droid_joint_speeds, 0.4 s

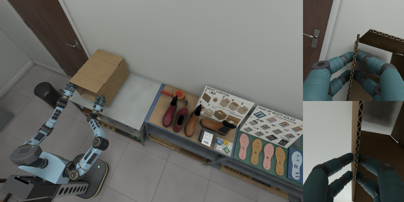R joints 111 25 -124 92 -6 -68 21, 713 -121 183, 98 -4 21, 8 98 -19, 0, tips 19 -5 129, 19 7 131, -19 6 130, -19 -7 131. L joints 48 17 -23 87 -15 -32 147, 748 199 205, 98 -2 19, -8 -95 29, 0, tips 18 9 130, 19 -4 130, -19 -9 131, -19 4 130. Torso joints 535. Base. Camera 207 -786 1482, 42 15 -89, 33 -94 0

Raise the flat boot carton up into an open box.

[-0.03, 0.05, 0.07, 0.03, -0.03, 0.04, -0.20, 1.00, 0.000, 0.000, 0.000, 0.000, 0.000, 0.000, 0.000, 0.000, 0.000, 0.000, 0.000, 0.000, -0.05, -0.11, 0.14, 0.01, 0.04, 0.01, -0.06, 1.00, 0.000, 0.000, 0.000, 0.000, -0.002, 0.001, 0.000, 0.001, -0.002, 0.000, 0.000, 0.000, 0.001, 0.000, 0.000, 0.000]
